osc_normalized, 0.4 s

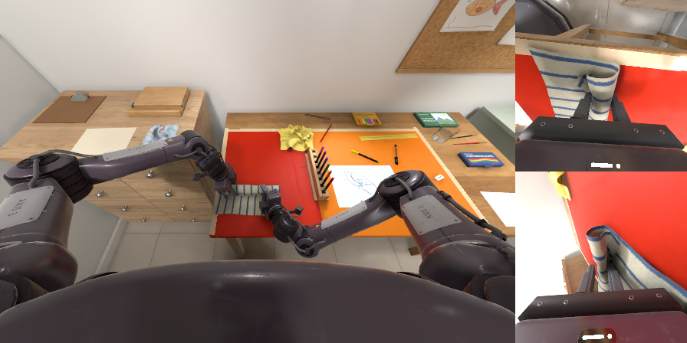R 458 -23 777, 86 31 -40, -42 0 -91, 22. L 466 96 768, 0 -31 -95, 100 1 0, 34. Base. Head 0 56. Camera 127 0 1409, 56 0 -83, 0 -100 0

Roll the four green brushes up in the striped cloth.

[0.002, 0.004, 0.014, 0.000, 0.000, 0.000, 0.61, 0.000, 0.000, 0.000, 0.000, 0.000, 0.000, 0.37, 0.000, 0.000, 0.000, 0.000, 0.000]
